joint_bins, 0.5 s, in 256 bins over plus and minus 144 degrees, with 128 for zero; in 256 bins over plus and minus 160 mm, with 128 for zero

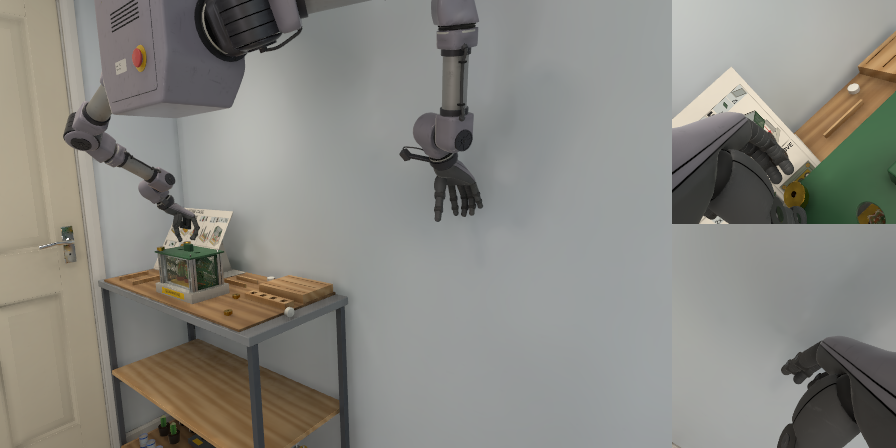R joints -65 130 103 -25 -22 154, 487 -386 319, 0 0 -100, 100 0 0, 96, tips 15 -12 123, 26 105 124, 5 106 125, -16 106 122, -40 102 103. L joints -27 64 84 87 -26 -30, 338 618 194, -1 0 -100, -99 14 1, 32, tips 15 -24 125, 23 -71 125, 5 -71 126, -11 -41 61, -27 -39 56. Torso joints 738. Base. Camera -472 -865 453, 74 66 -14, 66 -75 -4

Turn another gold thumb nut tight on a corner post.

128 128 128 128 128 128 255 128 128 128 128 128 128 128 128 128 128 128 128 128 128 128 126 121 132 77 125 191 88 128 128 128 128 128 128 128 128 128 128 128 129 128 128 129 128 128 128 128
